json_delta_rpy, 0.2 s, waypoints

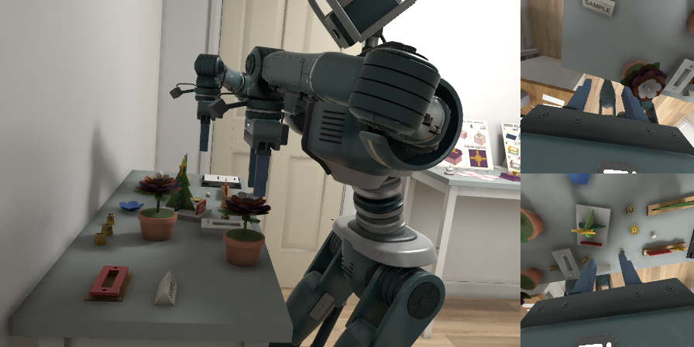R 327 -289 184, 0 0 -100, -16 -99 0, 41. L 314 160 185, 0 0 -100, -14 -99 0, 55. Base. Camera 564 918 367, -31 -93 -20, -95 30 9

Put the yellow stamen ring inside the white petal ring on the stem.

{"right": {"position": {"x": -5.8, "y": -46.9, "z": -30.3}, "rotation": {"roll": -0.3, "pitch": 0.0, "yaw": -4.3}}, "left": {"position": {"x": 9.3, "y": 55.2, "z": 8.4}, "rotation": {"roll": 0.0, "pitch": 0.2, "yaw": 5.0}}, "base": {"forward": -0.1, "left": -0.1, "turn_left": 0.0}}
